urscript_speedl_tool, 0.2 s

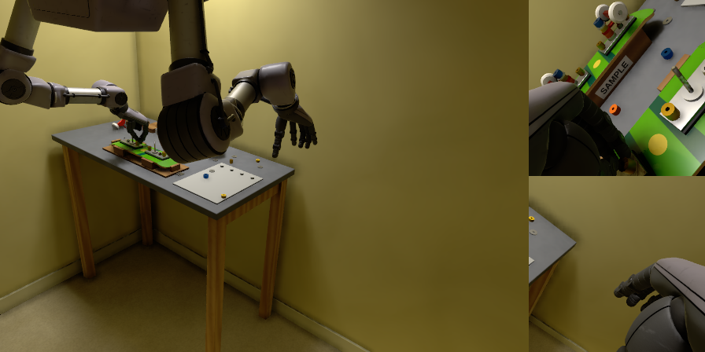R 91 342 917, 0 100 0, 57 0 82, 96, tips 15 -12 123, 26 105 124, 5 106 125, -16 106 122, -40 102 103. L -442 502 1297, -9 99 11, -74 1 -67, 0, tips 6 -49 118, 21 -54 125, 5 -54 125, -12 -43 56, -28 -40 51. Base. Camera 1348, 4 43 90, 100 -8 0

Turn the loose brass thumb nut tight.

speedl(in_tool([0.000, 0.000, 0.000, 0.00, 0.00, 0.00]), a=5) # right
rq_move(0) # right
set_thumb([0.000, 0.000, 0.000]) # right
set_index([0.000, 0.000, 0.000]) # right
set_middle([0.000, 0.000, 0.000]) # right
set_ring([0.000, 0.000, 0.000]) # right
set_little([0.000, 0.000, 0.000]) # right
speedl(in_tool([0.000, 0.000, 0.000, 0.00, 0.00, 0.00]), a=5) # left
rq_move(255) # left
set_thumb([-0.007, 0.036, 0.009]) # left
set_index([0.004, -0.016, 0.011]) # left
set_middle([0.000, -0.027, 0.016]) # left
set_ring([0.000, 0.003, 0.008]) # left
set_little([-0.001, 0.003, 0.005]) # left
set_base([0.000, 0.000, 0.00])
